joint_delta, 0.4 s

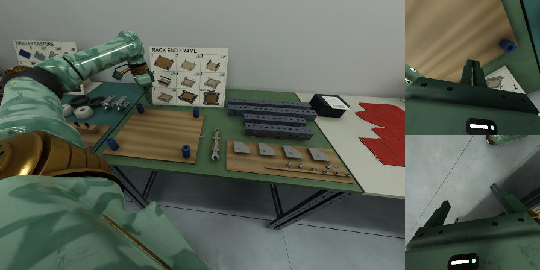R joints 41 121 -22 122 148 -99 47, 341 -457 208, 0 -1 -100, 0 100 -1, 110. L joints 121 89 -102 84 130 -118 19, 420 608 117, 1 -1 -100, 25 97 -1, 6. Torso joints 219. Base. Head 42 46. Camera 179 54 449, 51 47 -72, 67 -74 0

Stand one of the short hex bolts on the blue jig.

R499500500500500500500500 L467476521279472522267495 B500500500 E499500
